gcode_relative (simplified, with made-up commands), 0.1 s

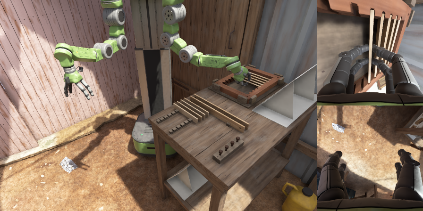R 542 -321 140, 0 0 -100, 15 99 0, 126, tips 18 -74 147, 18 74 147, -18 74 147, -18 -74 147. L 189 673 43, -48 50 -72, -51 50 70, 1, tips 19 8 145, 18 -8 146, -18 -8 146, -18 8 146. Base. Camera 1407 313 722, -79 -16 -59, -14 99 -7

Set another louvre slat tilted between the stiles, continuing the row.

T2 G91 G1 X0.0 Y0.0 Z0.0 A0.0 B0.0 C0.0 S2.3
T2 M100 (thumb) 0.0 2.6 0.4
T2 M100 (index) 0.0 -2.5 0.3
T2 M100 (middle) 0.0 -2.2 0.2
T2 M100 (ring) 0.0 2.6 0.4
